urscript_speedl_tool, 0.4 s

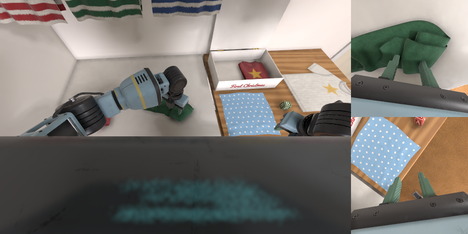R 392 451 182, 22 93 29, 79 0 -61, 40. L -2 574 350, 1 100 1, 82 0 -57, 46. Base. Head 0 62. Camera 729, 0 88 47, 100 0 0

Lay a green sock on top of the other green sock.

speedl(in_tool([0.000, 0.000, 0.000, 0.00, 0.00, 0.00]), a=5) # right
rq_move(163) # right
speedl(in_tool([0.000, 0.000, 0.022, 0.00, 0.00, 0.00]), a=5) # left
rq_move(166) # left
set_base([0.000, 0.000, 0.000])
set_head([0.00, 0.00])
